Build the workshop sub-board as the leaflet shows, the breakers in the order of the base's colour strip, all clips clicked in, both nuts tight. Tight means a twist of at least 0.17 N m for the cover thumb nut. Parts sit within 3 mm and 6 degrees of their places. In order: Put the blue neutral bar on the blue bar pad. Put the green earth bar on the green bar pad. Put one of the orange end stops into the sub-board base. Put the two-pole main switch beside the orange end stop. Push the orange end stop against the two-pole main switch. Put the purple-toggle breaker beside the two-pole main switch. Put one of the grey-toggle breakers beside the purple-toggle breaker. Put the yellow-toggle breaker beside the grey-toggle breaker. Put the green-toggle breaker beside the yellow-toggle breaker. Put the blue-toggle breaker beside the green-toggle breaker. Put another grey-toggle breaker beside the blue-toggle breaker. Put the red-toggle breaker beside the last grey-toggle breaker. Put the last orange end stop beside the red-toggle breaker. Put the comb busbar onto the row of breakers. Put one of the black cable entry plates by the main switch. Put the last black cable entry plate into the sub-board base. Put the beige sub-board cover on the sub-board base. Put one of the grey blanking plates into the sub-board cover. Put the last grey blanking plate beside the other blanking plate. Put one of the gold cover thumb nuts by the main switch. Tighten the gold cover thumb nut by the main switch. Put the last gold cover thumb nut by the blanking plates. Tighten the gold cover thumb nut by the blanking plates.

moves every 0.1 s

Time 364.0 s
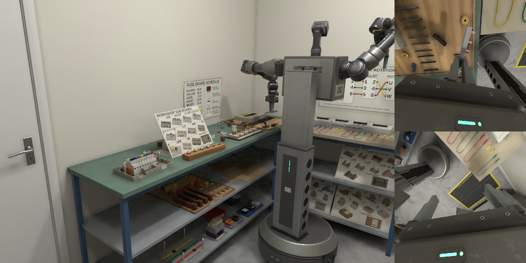C514 R802526769500600500596500529110e802455706 L656621888500600500551500414009e602527887

L496500480
L499500490500502500500
hold
hold
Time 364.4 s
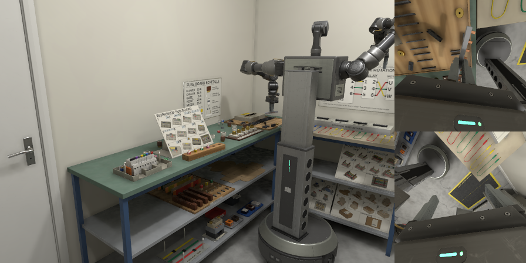C514 R803526769500600500596500529110e802455706 L655621884500600500549500413009e601527886

hold
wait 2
B498500501
B494500505
L499500500 B486500511
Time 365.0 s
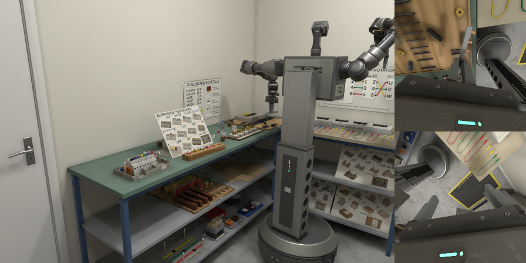C514 R802526769500600500596501530110e802455705 L655621884500600500549500413009e599527885

B478500518
B470499524
R495498497 B464499529
L497499498 B457499534
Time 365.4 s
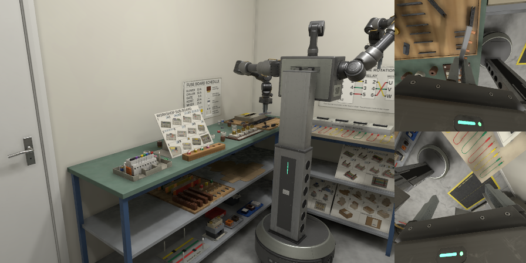C514 R792526769500600500593501536110e796455706 L637621874500600500555500417009e582527871

B451498538
L499499498500499500500 B446498544
R499499498 L499499498 B441497547
R499499499 B435497551
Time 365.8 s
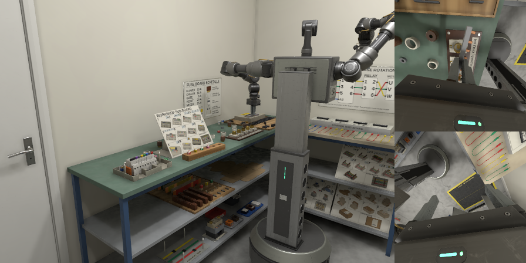C514 R773526767500600499588501547110e785455704 L607622852500600500565500424009e552527842

B431497555
Re503503502 B428496556
B427496558
L500499499 B426496559
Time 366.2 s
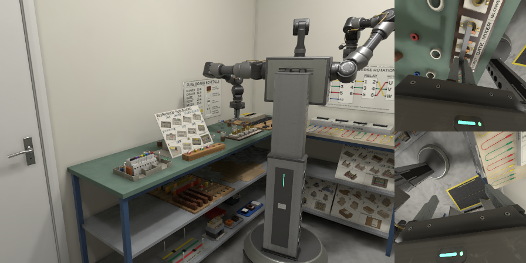C514 R748526760500600500579500561110e771455701 L569621816500600500577500436009e518527798

B424496559
B424496561
B426496559
B428496558
